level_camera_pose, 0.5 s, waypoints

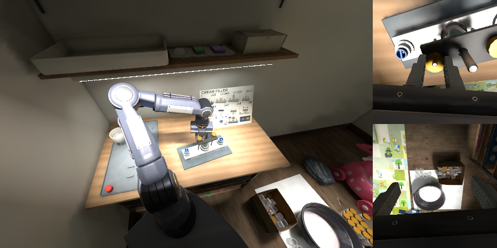R 494 408 -55, 0 100 0, -32 0 95, 110. L 77 577 422, 0 100 0, 100 0 -2, 27. Base. Head 43 47. Camera 749, 0 73 68, 100 0 0
R623602236500600500468500595110 L519644356500600500600500498027 B500500500 E500500

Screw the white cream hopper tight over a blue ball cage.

R624602236 L519644356500600500600500497042
